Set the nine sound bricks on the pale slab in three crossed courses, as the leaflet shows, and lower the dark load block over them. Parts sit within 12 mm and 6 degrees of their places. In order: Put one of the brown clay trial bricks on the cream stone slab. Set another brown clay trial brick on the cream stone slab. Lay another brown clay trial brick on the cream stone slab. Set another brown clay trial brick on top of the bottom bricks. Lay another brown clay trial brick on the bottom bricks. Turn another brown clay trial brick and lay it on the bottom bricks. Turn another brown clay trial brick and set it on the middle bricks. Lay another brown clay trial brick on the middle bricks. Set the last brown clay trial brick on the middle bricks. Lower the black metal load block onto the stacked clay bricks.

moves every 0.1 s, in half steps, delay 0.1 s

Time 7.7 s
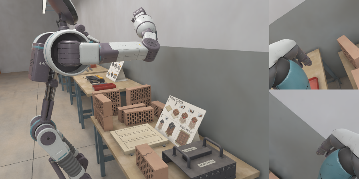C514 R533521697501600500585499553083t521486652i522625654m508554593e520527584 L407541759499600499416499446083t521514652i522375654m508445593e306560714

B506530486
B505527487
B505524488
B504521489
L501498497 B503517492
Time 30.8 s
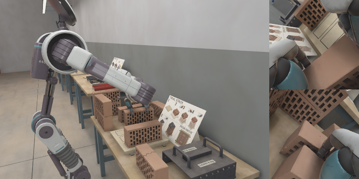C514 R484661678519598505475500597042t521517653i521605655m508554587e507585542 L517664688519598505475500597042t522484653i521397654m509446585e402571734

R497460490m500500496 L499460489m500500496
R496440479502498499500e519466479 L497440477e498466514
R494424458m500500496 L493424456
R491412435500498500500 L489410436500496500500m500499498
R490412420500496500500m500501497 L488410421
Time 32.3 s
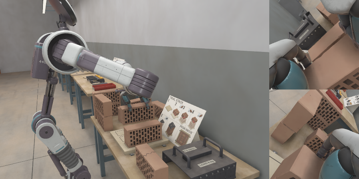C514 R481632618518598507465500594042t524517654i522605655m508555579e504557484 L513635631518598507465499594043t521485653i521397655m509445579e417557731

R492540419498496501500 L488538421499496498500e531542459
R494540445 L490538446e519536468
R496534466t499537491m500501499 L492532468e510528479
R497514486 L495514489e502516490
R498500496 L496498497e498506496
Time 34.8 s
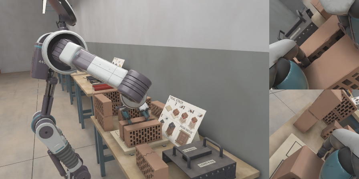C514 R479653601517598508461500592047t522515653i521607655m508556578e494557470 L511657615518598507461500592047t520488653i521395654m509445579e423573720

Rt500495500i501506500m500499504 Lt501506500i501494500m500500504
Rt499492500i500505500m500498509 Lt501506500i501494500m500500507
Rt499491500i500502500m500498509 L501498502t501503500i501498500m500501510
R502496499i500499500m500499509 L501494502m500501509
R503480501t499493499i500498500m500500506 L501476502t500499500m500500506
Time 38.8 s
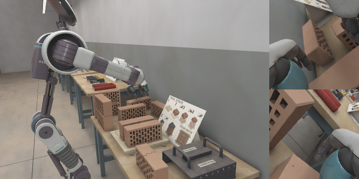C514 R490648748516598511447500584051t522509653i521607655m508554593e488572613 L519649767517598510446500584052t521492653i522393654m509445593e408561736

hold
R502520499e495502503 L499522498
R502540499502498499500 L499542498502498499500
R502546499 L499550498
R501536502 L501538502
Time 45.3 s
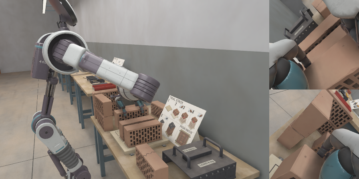C514 R471643626518598508462500592044t523515653i522602655m508555579e506565493 L503645639518598508462499592044t522485654i522398655m509444579e407560736

Re497500499 L494502496e501504497
R500488500 Le500498500
hold
R500492500 L497496499
R501506502 L496508500
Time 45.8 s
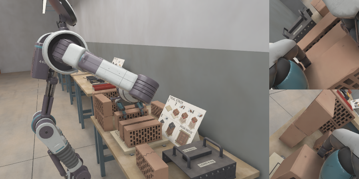C514 R470646625518598508462500592044t524515653i522602655m508555579e505566492 L502647639518598508462500592044t522485654i522398655m509444579e407562735

R500520500 L496522502500500500500
R500524500500498500500 L496528502
R501516502 L496522500500498500500
R501512502 L496516502
R498512501 L496512500
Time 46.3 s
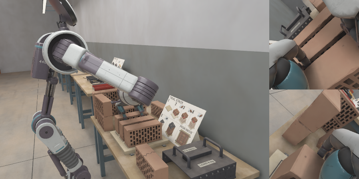C514 R470653625518598507461500592044t523515653i522602655m508555579e504569493 L502655639517598508461499592044t522486654i522398655m509444579e407566734

L495506498
R500494500
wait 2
R500502500t500519498i501481498 L497504499t501481498i502519498
Rt501500500i500499500 Lt501500500i501500500
Rt500499500i500501500 Lt500501500i500499500
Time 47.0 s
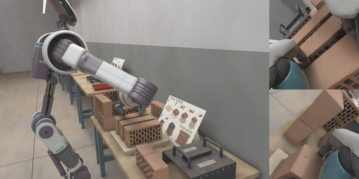C514 R470655625518598508461500592044t523514653i522602655m508555579e503570493 L502657639518598508461499592044t521486654i522398655m509444579e407567733

R503500501 Li500499500
Ri500501500 Lt501500500i500499500
Rt500499500i500501500 Lt501500500i500499500
Rt500495499i500505500m500500501 Lt501504500i500495500m500500501
Rt499493499i500507500m500499506 Lt501506500i500494500m500501506
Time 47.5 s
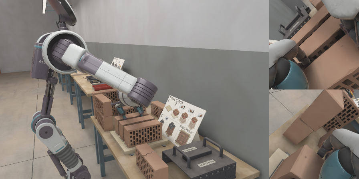C514 R470655625518598507461501592047t523513654i522604655m508555579e504570494 L502657639518598508461500592048t521489653i522396655m509444579e407568733

Rt499493499i500505500m500500507 Lt500504500i499496500m500500507
Rt499493500i500501500m500500507 Lt500501500m500500507
R503488496t498494500i500498500m500500507 L503486501t499499500i499500500m500500507
R503466496t498494500i500497500m500499506e505478493 L504464503t500498500i500501500m500501506e502476508
R506438499503504501500t498494499m500499505e508466489 L509436509500498500500i500501500m500501505e503462514
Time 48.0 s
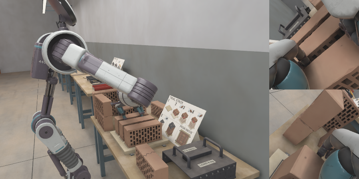C514 R470654626518598507461500592052t522510654i522609655m508555588e504570494 L502657639518598508461499592054t522493653i521391655m509444587e407568733

R506414504504508503500e510462488 L518414518499494503500e502452517
R505406506504510503500t500500499m500500501e509466486 L527408531497488504500i500501500e501452520
R508406507505514504500t501504500e506468486 L538406543498484505500e500450518
R514416509505518504500e503474485 L544414556496480506500e501454515
R518424509507520505500e502478486 L552422566496478506500e500456513
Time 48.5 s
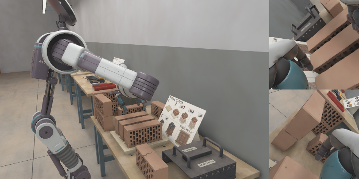C514 R472633626517598509468497595054t521506652i522607655m508554593e506561490 L507636645515599508454500589052t522491653i521392655m509445592e407556738

R524436508508522507500 L552434575495476507500e497462513
R530446505506526508500 L553444581495474507500
R535456507506528508500 L555454589495472507500
R539468507506528508500 L551468595495470507500
R551480508506530508500 L548478601495468507500e493484508
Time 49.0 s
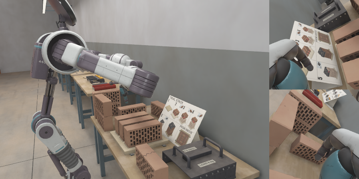C514 R478617628513598512490490599052t521508653i522607655m508554593e505557487 L520619665507600506435500576052t522491653i521392655m509445592e406547741

R561490509506532508500 L544486603492466506500e490486507
R569496512505534509500 L538492604492464506500e488492506
R576498517505534509500 L531496603492462506500e486496507
R582500523505534509500 L523500598491464505500e486496507
R587500529503534510500 L518502592490464503500
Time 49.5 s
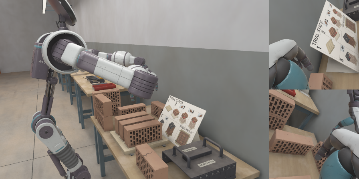C514 R494614631508599513520486597052t521508653i522607655m508554593e504558486 L530616692499600499414499552052t522491653i521392655m509445592e404545742

R593498537502534508500 L514498585490464503500
R595500545500534509500e522516552 L511502578490464503500
R596500552500534509500e526514563 L508500568492464502500
R595498559499534507500e526516572 L505498558492466502500
R592500565498532505500e524518582 L505498549491468500500
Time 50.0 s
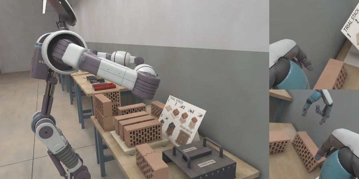C514 R518615642501599513551488586052t521508653i522607655m508554593e509562497 L534616713497599489402499521052t522491653i521392655m509445592e400545744

R588500570498532505500e523516589 L505500540491468500500
R583500574497530504500e523514596 L508502532491468500500
R580500578497530504500e522514604 L512500528490468498500
R577500584497530504500e518510610 L515500524490468498500
R572502587496530502500e513508617 L516502519490470498500
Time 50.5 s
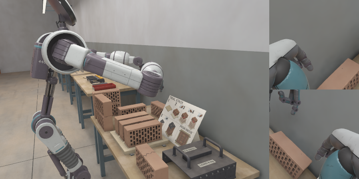C514 R541614660498599511573494568052t521508653i522607655m508554593e515566521 L536616723501598479400499491052t522491653i521392655m509445592e397544745

R566506590496530502500e506504621 L521508514491470496500
R560522591496530502500e499508624 L523524513491470496500
R551546582496526500500e490514613 L523544510492474497500
R537572564497520499500e484524591 L522570507495480498500
R524592542498512496500 L515592503498486496500
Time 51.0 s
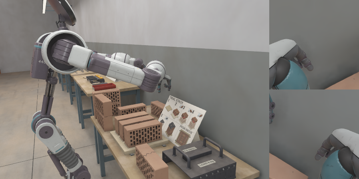C514 R558619683495600508589500546052t521508653i522607655m508554593e515568552 L542621727510595472406499465052t522491653i521393655m509445592e399547744

R509604518498506496500 L507606501e517548480
R500602504 L500602500502498499500e515544481
R497590499 L500588500e514540479
R497566499 L498564501e510530484
R500530500 L500528500
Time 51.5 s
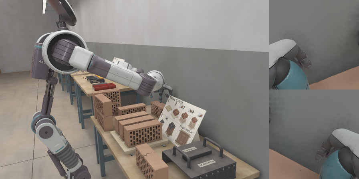C514 R561644688496600507591501541052t521508653i522607655m508554593e510578562 L544646728512595471409499459052t522491653i521393655m509445592e404559738

hold
hold
L498502501
hold
R500504500 L500504500
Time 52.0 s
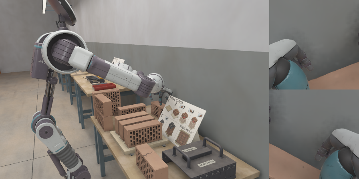C514 R561648688497600507591500541052t521508653i522607655m508554593e509579562 L544649728513595472409500459052t522491653i521393655m509445592e404560737

R500520500 L499520498
R500538500 L499538498497500499500
R500544500 L497544499
R501534502 L499536503
R502528499 L503528501
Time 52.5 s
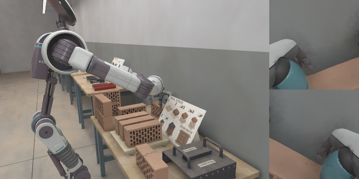C514 R561654688497600507591500541052t521508653i522607655m508554593e507582563 L543656727513595471409500459052t522491653i521393655m509445592e405564736

R499528498 L499530498
R499528498e496506502 L499528498
R500524500 L500524500
R500514500 L501514502e505500497
R498506501 L500506500
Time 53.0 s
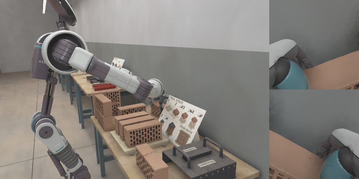C514 R562661688497600507591500541052t521508653i522607655m508554593e505584565 L543663727513595471409500459052t522491653i521393655m509445592e406568733

hold
hold
Rt500503501i500498500
Rt500506501i500495500 Lt500496500i500504500
Rt500506500
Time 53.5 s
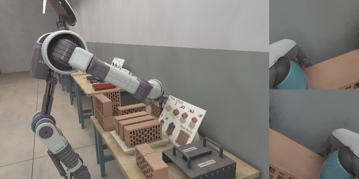C514 R561662688497600507591500541051t521509653i522607655m508554593e505584565 L543664727513595471409500459052t522491653i521393655m509445592e407568733

Ri500501500 Lt500496500i500504500
Rt500498500 Lt500496500i500499500
Rt501511500i501487500m500500499 Lt500501500i500499500
R500500500t501524497i502472497m500500496 Lt500489499i501512499m500500499
Rt502535494i504462494 Lt502475497i503527497m500501496
R500500500i504464494m500500496 L500498500t502464494i504536494
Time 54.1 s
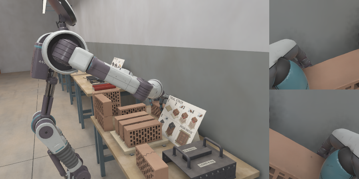C514 R562662688497600507591500541044t522515653i522604655m508554591e505584565 L543664727513595471409500459046t521487653i521396655m509445592e407568733

R500490500t503536493i505462493m500500496 L500490500m500500496
R500480500m500500496 L500478500t502463493i504537493m500500496
R499462498m500500496 L500460500i505537493m500500496
R498438496i504463493m500500496 L499438498m500500496
R496410493e521464480 L495410496t504463492m500500496
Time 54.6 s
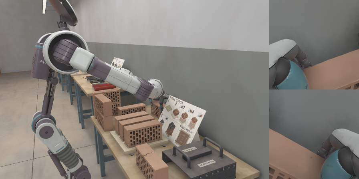C514 R562661688497600507591500541043t522515654i522603655m508554585e506584564 L544663727512595471409499459043t520486653i521398654m509446586e406567734

R492388488m500500496e524458476 L488390490
R492382484e524458472 L488384486m500500496
R494380483501500502500e526456471 L490380485
R493386481t502537492m500502498e525456474 L490384485
R493384481e524456476 L489384483m500498499
